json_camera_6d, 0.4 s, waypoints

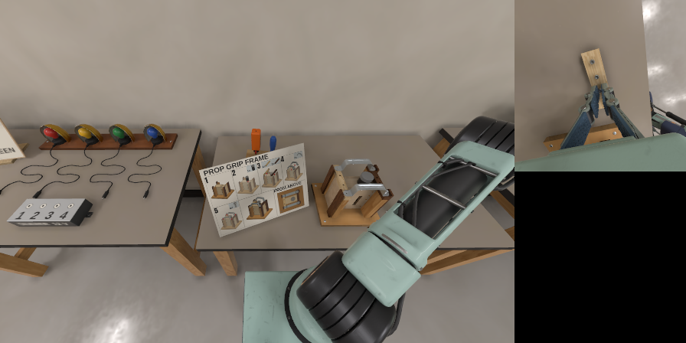R 648 196 779, 1 64 77, 1 77 -64, 8. Base. Head 0 50. Camera 1501, 0 -64 -77
{"arm": {"position": [0.648, 0.196, 0.779], "rotation": [1.000, -0.008, 0.000, 0.006, 0.768, -0.641], "gripper": 0.008}, "base": [0.000, 0.000, 0.000], "head": [-0.001, 0.874]}

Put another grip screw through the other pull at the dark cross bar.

{"arm": {"position": [0.625, 0.113, 0.711], "rotation": [1.000, -0.008, 0.000, 0.007, 0.768, -0.641], "gripper": 0.000}, "base": [0.000, 0.000, 0.000], "head": [-0.001, 0.874]}
